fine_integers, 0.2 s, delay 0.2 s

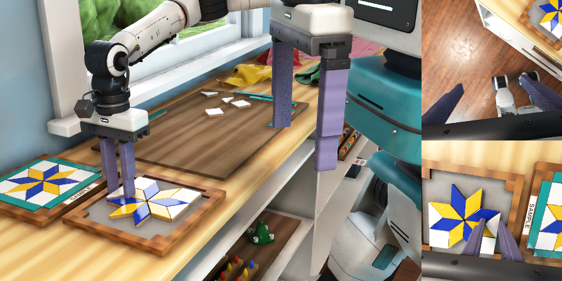R 567 -155 35, 0 0 -100, 74 -67 0, 29. L 340 180 252, 0 0 -100, 0 -100 0, 128. Base. Camera 571 701 485, -20 -90 -39, -97 22 -2
56659,-15454,3542,28713,12669,-40,2927,33989,17997,25172,31416,-1,-3,12800,0,0,0

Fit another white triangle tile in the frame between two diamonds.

56655,-15443,3563,28717,12668,-36,4427,34010,17972,25159,31416,-2,-3,12800,-2,1,1
